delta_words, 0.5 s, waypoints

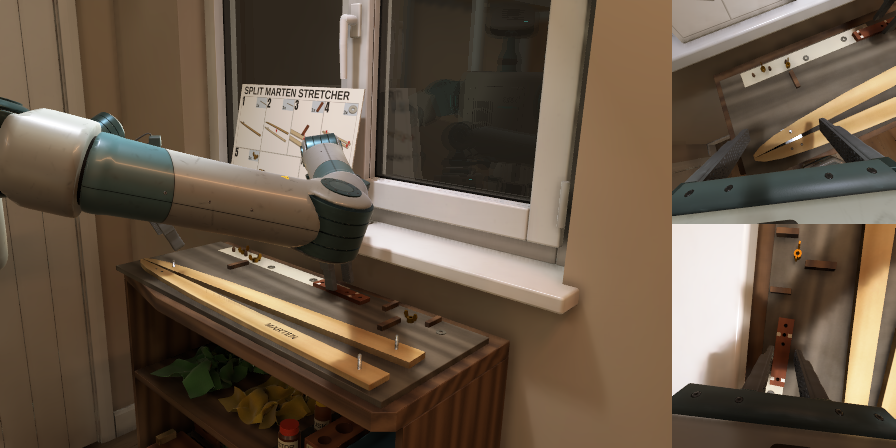R 13 408 1109, 15 99 0, -71 11 -70, 37. L -367 357 1241, 40 88 24, 51 0 -86, 128. Base. Camera 453, 0 25 97, 100 -1 0

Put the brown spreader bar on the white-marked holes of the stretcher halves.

R down 18 near 5 tipnear 3 cw 1 tipleft 2 L right 1 down 1 away 1 B500500500
